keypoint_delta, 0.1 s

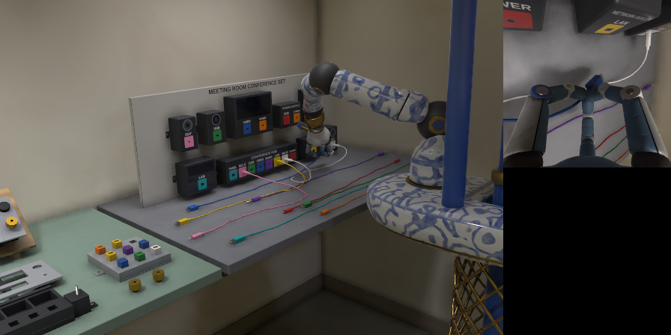R 255 469 1891, 20 81 55, 95 -30 10, 1, tips 0 -9 132, 5 3 130, -8 6 133. Base. Camera 526, -1 26 97, 100 5 0

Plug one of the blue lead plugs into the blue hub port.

R490464474490495507481497510t500509493i491495493m512492490 B500500500
